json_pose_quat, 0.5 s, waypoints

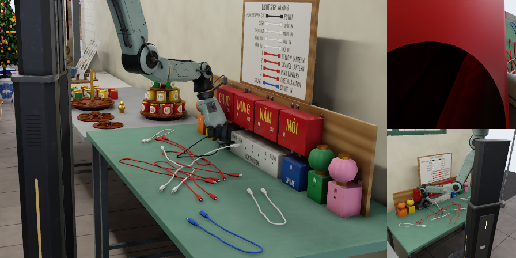R 438 383 39, 7 45 -89, 33 -85 -41, 0, tips 21 44 129, 25 66 132, 8 54 75, -13 51 68. Base. Camera 313 -1598 546, 1 97 -23, 100 -1 2
{"arm": {"position": [0.438, 0.383, 0.039], "rotation": [0.223, -0.960, -0.156, -0.070], "gripper": 0.000, "thumb": [0.021, 0.044, 0.129], "index": [0.025, 0.066, 0.132], "middle": [0.008, 0.054, 0.075], "ring": [-0.013, 0.051, 0.068]}, "base": [0.000, 0.000, 0.000]}

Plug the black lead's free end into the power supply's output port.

{"arm": {"position": [0.438, 0.384, 0.040], "rotation": [0.225, -0.959, -0.157, -0.072], "thumb": [0.025, 0.065, 0.116], "index": [0.030, 0.045, 0.117], "ring": [-0.013, 0.052, 0.068]}}
